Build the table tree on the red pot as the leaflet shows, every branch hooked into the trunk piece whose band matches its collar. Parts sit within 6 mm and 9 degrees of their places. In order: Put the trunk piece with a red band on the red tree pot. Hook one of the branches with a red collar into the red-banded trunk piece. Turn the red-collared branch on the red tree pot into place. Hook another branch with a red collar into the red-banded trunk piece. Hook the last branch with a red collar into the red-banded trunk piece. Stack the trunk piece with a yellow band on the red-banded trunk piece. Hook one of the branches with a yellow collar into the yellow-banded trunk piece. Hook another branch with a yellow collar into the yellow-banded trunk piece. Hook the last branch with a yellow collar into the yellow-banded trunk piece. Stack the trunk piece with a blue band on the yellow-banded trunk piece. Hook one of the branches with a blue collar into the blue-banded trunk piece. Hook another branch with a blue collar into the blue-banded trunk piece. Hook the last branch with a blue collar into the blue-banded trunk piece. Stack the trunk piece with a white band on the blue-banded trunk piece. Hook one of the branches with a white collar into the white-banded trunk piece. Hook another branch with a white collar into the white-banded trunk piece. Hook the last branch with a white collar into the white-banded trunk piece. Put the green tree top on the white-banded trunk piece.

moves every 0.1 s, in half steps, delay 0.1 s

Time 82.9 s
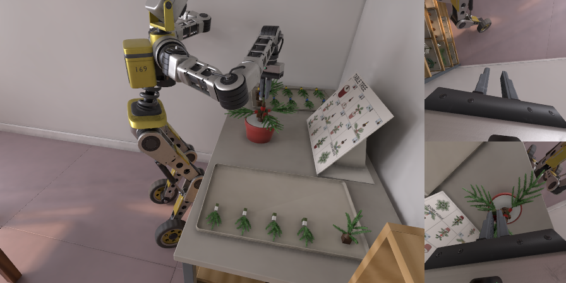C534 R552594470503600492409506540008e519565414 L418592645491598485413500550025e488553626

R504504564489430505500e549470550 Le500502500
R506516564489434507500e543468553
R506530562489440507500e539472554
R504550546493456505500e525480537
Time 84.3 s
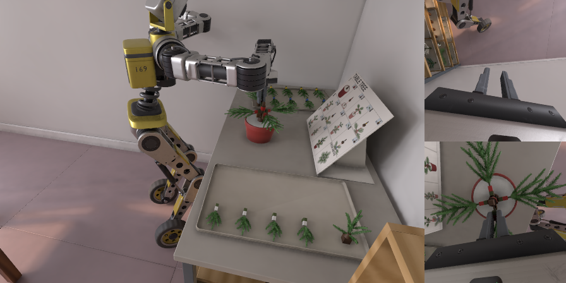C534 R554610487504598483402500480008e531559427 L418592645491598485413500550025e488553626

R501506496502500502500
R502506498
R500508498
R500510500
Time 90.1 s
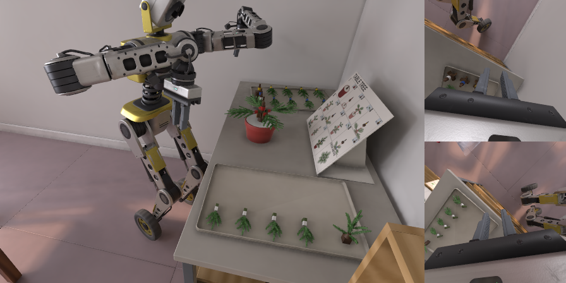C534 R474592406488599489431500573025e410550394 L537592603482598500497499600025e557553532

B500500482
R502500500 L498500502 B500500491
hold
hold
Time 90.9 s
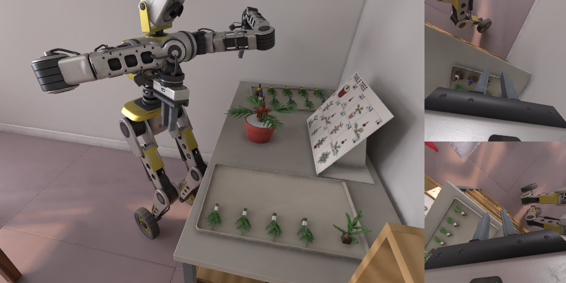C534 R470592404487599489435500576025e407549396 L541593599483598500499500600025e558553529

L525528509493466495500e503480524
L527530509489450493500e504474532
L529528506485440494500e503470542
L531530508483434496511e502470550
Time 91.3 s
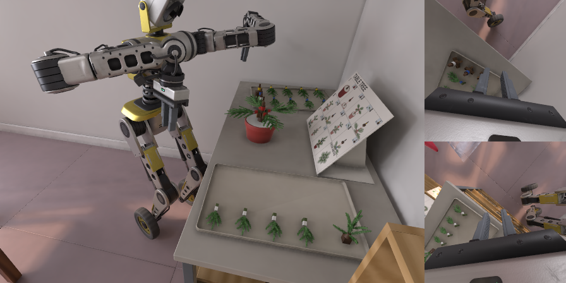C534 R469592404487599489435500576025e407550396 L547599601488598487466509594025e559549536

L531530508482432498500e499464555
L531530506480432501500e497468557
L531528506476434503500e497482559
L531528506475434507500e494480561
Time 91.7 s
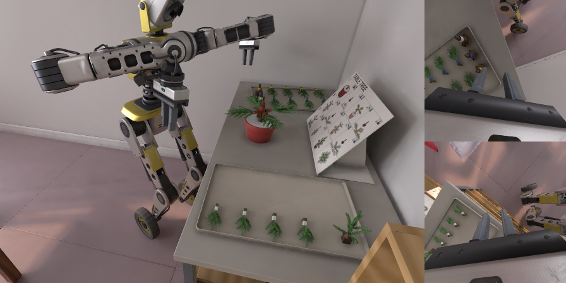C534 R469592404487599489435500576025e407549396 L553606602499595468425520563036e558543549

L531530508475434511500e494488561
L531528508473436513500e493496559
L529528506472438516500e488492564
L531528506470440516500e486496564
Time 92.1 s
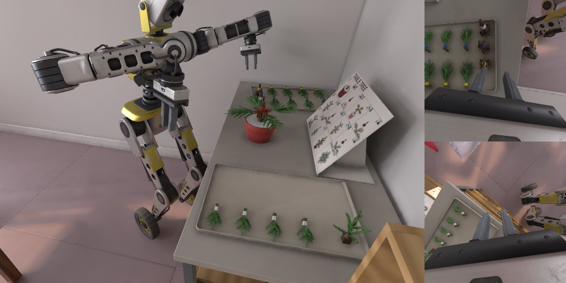C534 R470592404487599489435500576025e407550396 L560612604509587451403520517036e557541562

L529528506468442520500
L529530506469446522500
L529534506474458517500
L527538505481472512500
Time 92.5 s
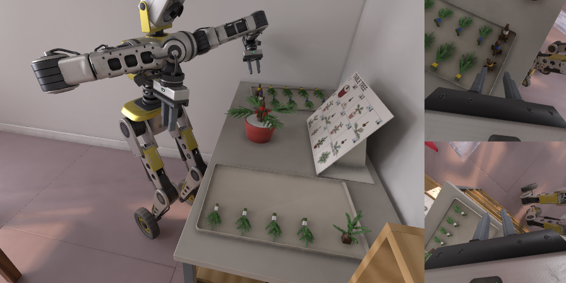C534 R470592404487599489435500576025e407550396 L567619605518577438403504477036e555545574

L518536498491484507500
L507528493
L501516494
hold
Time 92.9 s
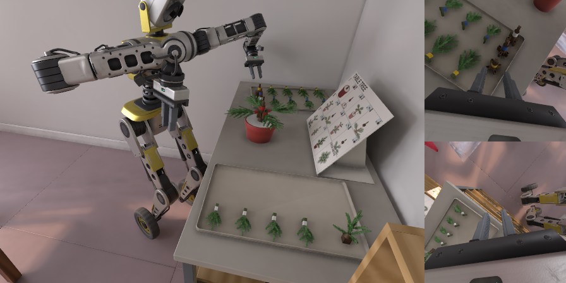C534 R470592404487599489435500576025e407550396 L569625604520574436405500470036e554547577

hold
hold
L505512491
L508526481
L510536470
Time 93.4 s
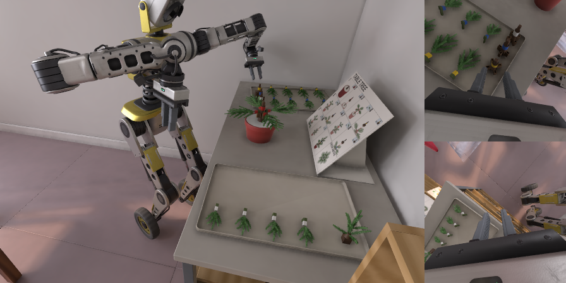C534 R469592404487599489435500576025e407550396 L570627603520575436405500470036e555548577

L512540466500502498500
L512540468
L510536470
L507528477
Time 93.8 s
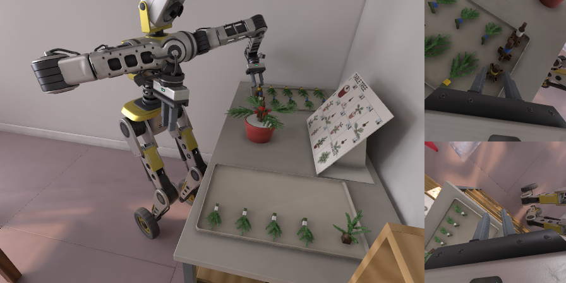C534 R470592404487599489435500576025e407549396 L572635596520574436404501471036e556549575

L504518485
L501508494
hold
hold
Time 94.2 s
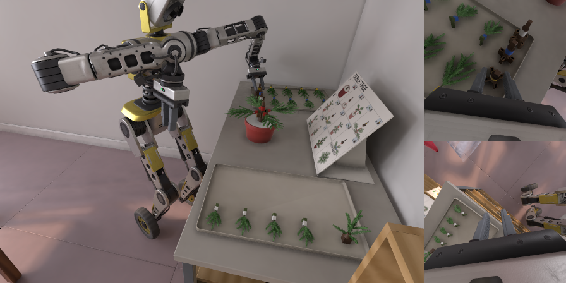C534 R470592404487599489435500576025e407549396 L573639593520574436404501471036e556550575

L500500500500500500464
hold
hold
hold
hold
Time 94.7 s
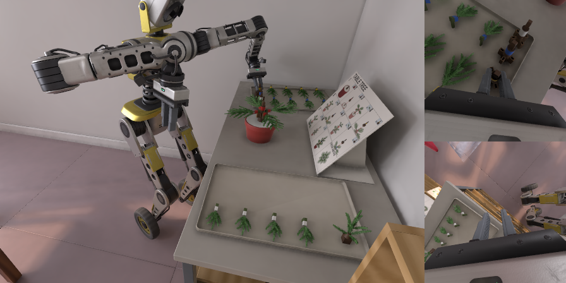C534 R470592404487599489435500576025e407550396 L573639593520574436404501471017e556550575

hold
L500478500
L500452498500502500500
L498424488502508500500e503458459
L497402474504516499500e501444441
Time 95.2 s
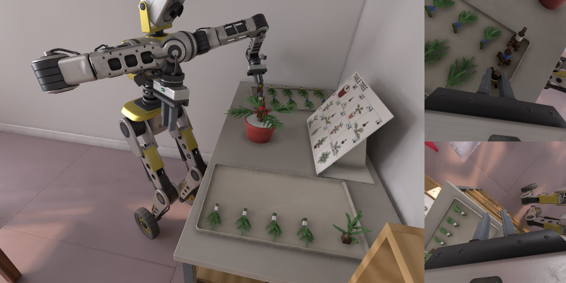C534 R470592404487599489435500576025e407549396 L573629592519575436404501473017e556545570

L494396452508526501500
L491402431508536501500
L490418408508542501500
L489436395506542501500
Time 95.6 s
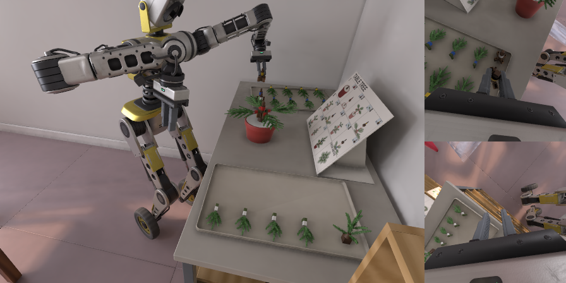C534 R470592404487599489435500576025e407549396 L571608578503579439400502497017e555533549

L487454385504542501500
L489466380504542501500e462472392
L489474378502542504500e453474399
L488476376501542504500e444464420
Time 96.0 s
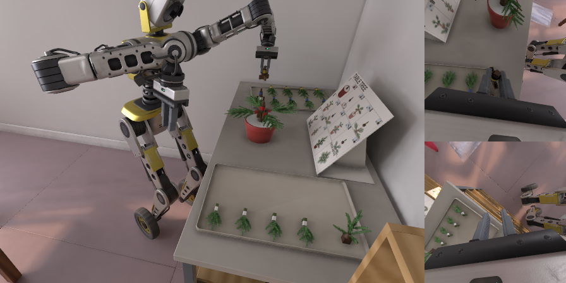C534 R470592404487599489435500576025e407549396 L568600553484581444404500528017e546526525

L489476378498542502500e443468431
L489476380498542502500e445482430
L489476378497542504500e449496434
L490476376495542505500e455502443
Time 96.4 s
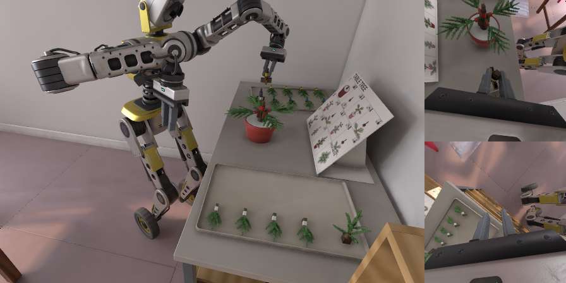C534 R470592404487599489435500576025e407549396 L565595526465580452418498557017e534522510

L489476378493540505500e460490467
L489478380491538505500e467488480
L491480382491534505500e477502477
L494486388493526505500e483512474
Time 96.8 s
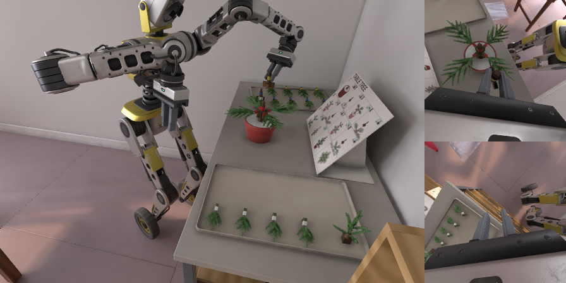C534 R469592404487599489435500576025e407549396 L562590500449576460438499579017e526522503

L496496408494516503500
L497508432
L499522464498500500500
L500530488
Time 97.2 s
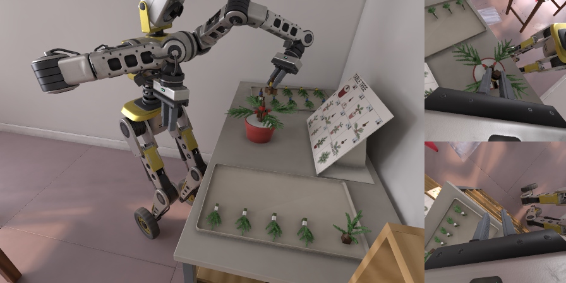C534 R469592404487599489435500576025e407549396 L561592485445575463444500583017e524525499

L502522500
hold
L500500502500500500500
hold
L500500500
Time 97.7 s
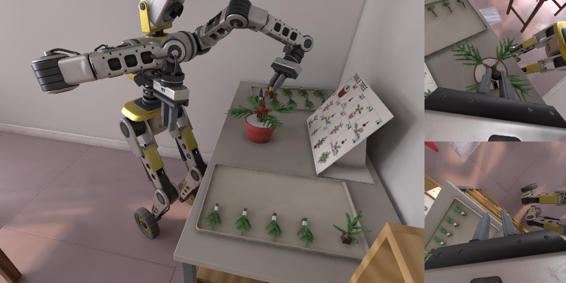C534 R470592404487599489435500576025e407549396 L561595485445574462444500583017e525526498

L498500496
L493500495
L491500493
L491500493
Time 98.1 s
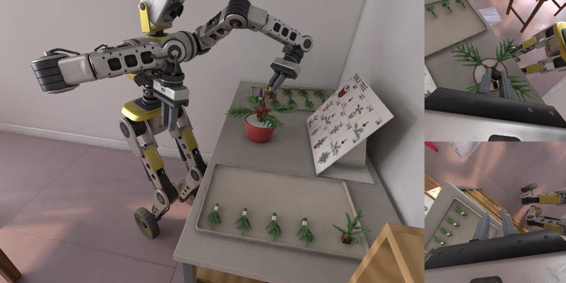C534 R470592404487599489435500576025e407549396 L560595484445574463444500583017e524526497

L491500493
L491500493
L491500495
L491500495
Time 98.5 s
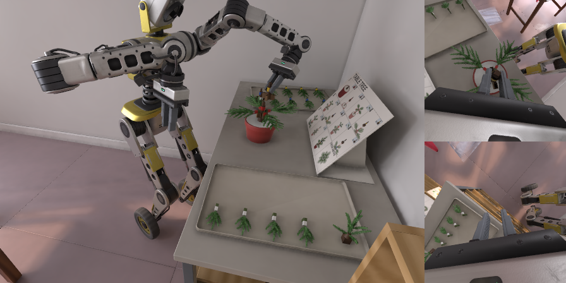C534 R470592404487599489435500576025e407549396 L558595483445574462444500583017e522526496

L493500493
L493500493
L491500493
L491500493
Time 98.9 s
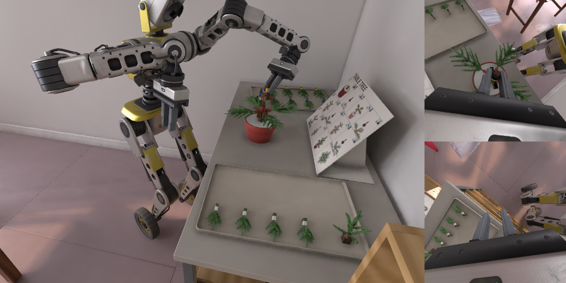C534 R470592404487599489435500576025e407549396 L556595481445574462444500583017e520526495

L491500493
L491502495e496494502
L491502495
L493502495
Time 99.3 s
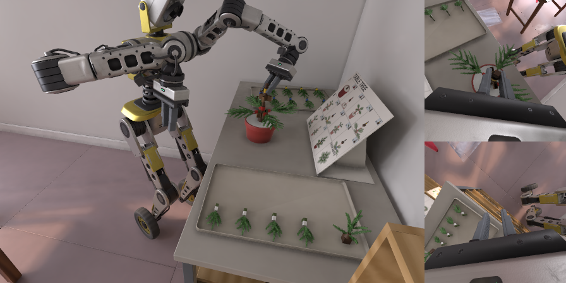C534 R470592404487599489435500576025e407550396 L554595480445574462444500583017e519525495

L496506497
L498510498498502502500
L500512500
L500512500500500500500
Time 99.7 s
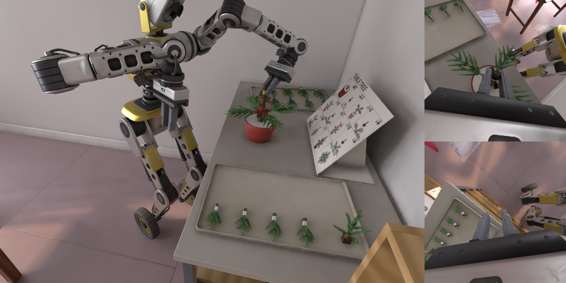C534 R470592404487599489435500576025e407550396 L554597479444574462445500583017e519526495

L500512500
L500510500
L500510500
L500512500
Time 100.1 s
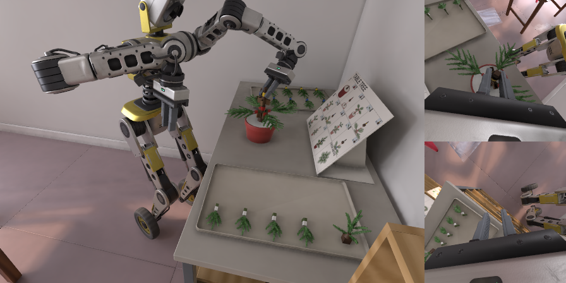C534 R470592404487599489435500576025e407550396 L554599479444574462445500583017e520527494

L500512500
L500510500
L500506500
hold
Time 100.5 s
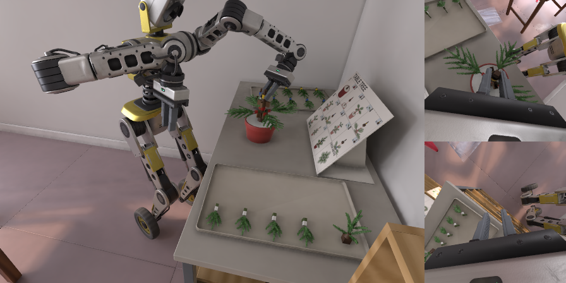C534 R470592404487599489435500576025e407550396 L554601479444574462445500583017e520528494

hold
L500502500500500500519
hold
L500500500
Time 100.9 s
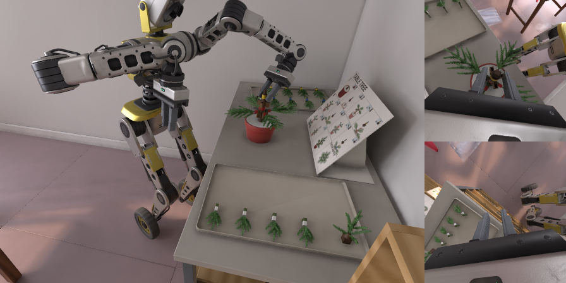C534 R470592404487599489435500576025e407550396 L554602479444574462445500583036e520528494

hold
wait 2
L511492509
L524482517
L540468527
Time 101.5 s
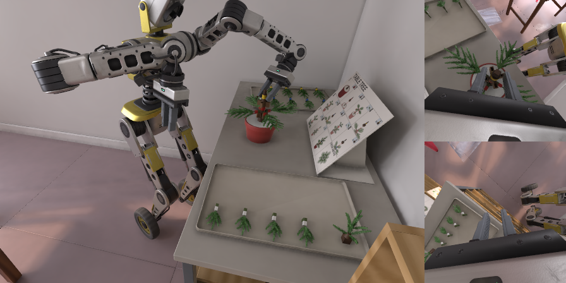C534 R469592404487599489435500576025e407550396 L555600481444574462445500583036e522528495

L550452532
L544442529
L529442519e514476529
L513454508
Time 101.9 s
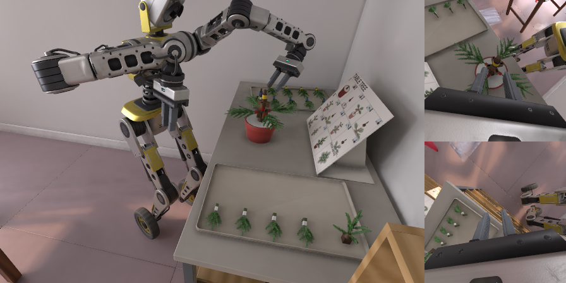C534 R470592404487599489435500576025e407550396 L564591486444574462445500583036e527526500

L504468503
L500486500
L500494500
hold
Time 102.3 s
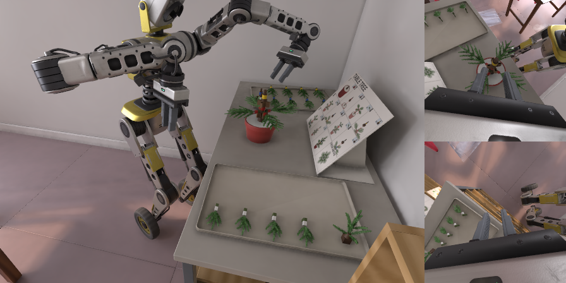C534 R470592404487599489435500576025e407549396 L565584487444574463445500583036e527523502

L500500500
hold
B500500495
B500500487
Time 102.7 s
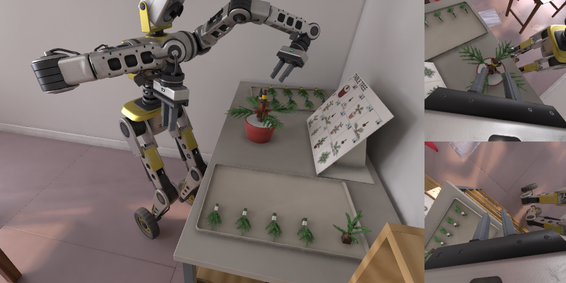C534 R469592404487599489435500576025e406549396 L565584487444574463445500583036e527523502

B500500477
L500500498 B500500468
R498500500 B500500459
L500500498 B500500451
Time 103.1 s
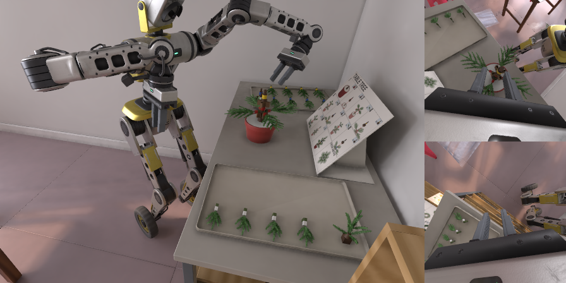C534 R458592402486599490442500582025e395549399 L562584475441574468453500588036e525523494

L498500498 B500500444
B500500437
R498500498 B500500431
B500500427
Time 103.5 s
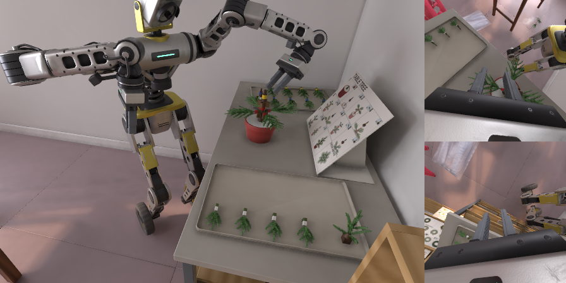C534 R436592401485599493458500591025e373550410 L552584453436574480470500595036e519523479

B500500423
L500500500 B500500420
B500500419
B500500419
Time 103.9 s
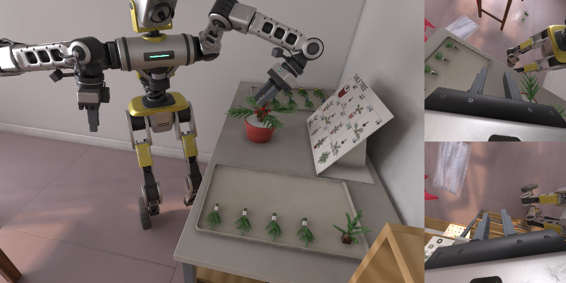C534 R408592405484599497481500598025e350550429 L533584428433574496494500600036e508523461

L500500500 B500500419
B500500421
B500500424
B500500428
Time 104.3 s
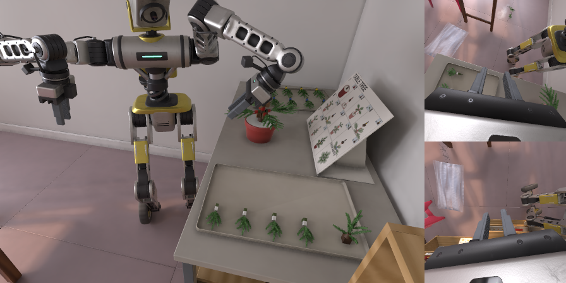C534 R385592414483599500502500600025e335550447 L512584411433574510515500599036e496523449

B500500433
B500500439
R502500500 B500500446
B500500454
